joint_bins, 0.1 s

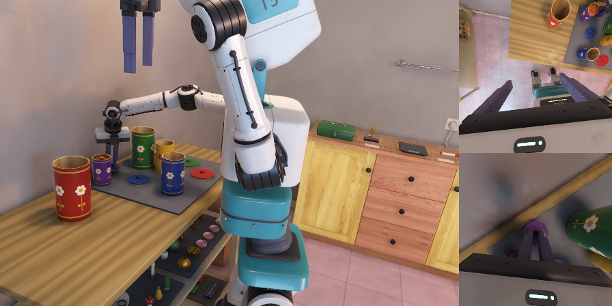R joints 91 36 -112 47 -89 70 -107, 639 -438 54, 14 -22 -97, -86 -51 0, 14. L joints 161 9 -125 59 -23 115 -137, 360 97 554, 0 0 -100, 0 -100 0, 128. Torso joints 386. Base. Camera 98 969 676, 3 -94 -35, -99 -6 9

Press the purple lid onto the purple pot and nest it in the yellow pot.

137 130 129 132 128 137 128 1 128 128 128 128 128 128 128 255 128 128 128 128
